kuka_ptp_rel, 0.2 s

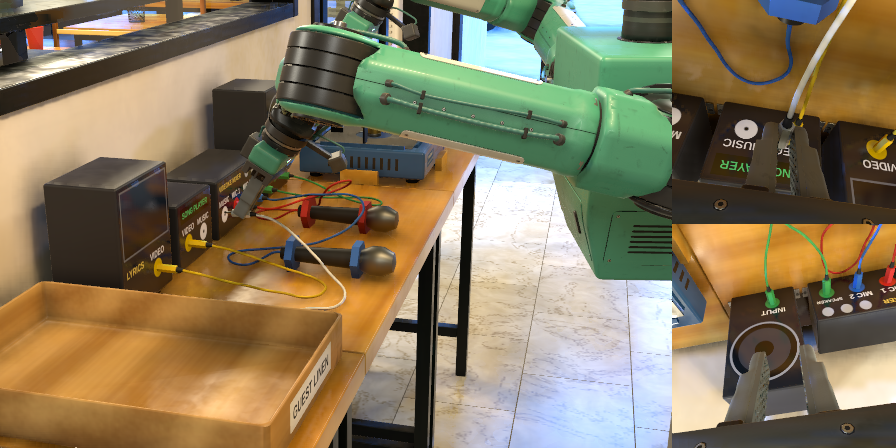R joints 3 98 19 120 87 -83 45, 499 -487 254, 48 -10 -87, 21 98 1, 25. L joints 104 4 -105 92 -107 69 -97, 620 -121 99, 49 -9 -87, 20 98 1, 10. Torso joints 448. Base. Camera 397 1293 541, 5 -95 -31, -100 -5 0

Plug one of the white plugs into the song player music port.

R: PTP_REL {A1 -0.03, A2 0.06, A3 0.01, A4 0.03, A5 0.02, A6 0.03, A7 0.05}
L: PTP_REL {A1 -2.62, A2 -3.44, A3 -1.05, A4 -3.38, A5 -1.64, A6 -1.27, A7 0.98}
L: GRIP(0.4)
